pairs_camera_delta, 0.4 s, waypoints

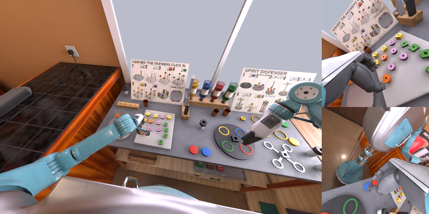R 356 138 437, 0 66 75, -89 35 -30, 10, tips 15 29 124, 16 65 125, 6 44 74. L -117 121 630, 0 66 75, -6 75 -66, 49, tips 15 -14 125, 22 -79 125, 4 -79 125. Base. Head 9 49. Camera 622, 0 -66 -75

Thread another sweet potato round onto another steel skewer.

R: position x=+0 y=+0 z=+0 grip=+1 thumb thumb_x=-1 thumb_y=+0 thumb_z=+0 index index_x=-1 index_y=+0 index_z=+0 middle middle_x=+0 middle_y=+0 middle_z=-1 | L: position x=+8 y=+7 z=+0 rotation rx=-0.1 ry=-0.4 rz=-0.5 grip=+1 thumb thumb_x=+0 thumb_y=+1 thumb_z=+0 index index_x=+0 index_y=+0 index_z=+0 middle middle_x=+0 middle_y=-1 middle_z=+0 | head pan=+0.1 tilt=+0.0
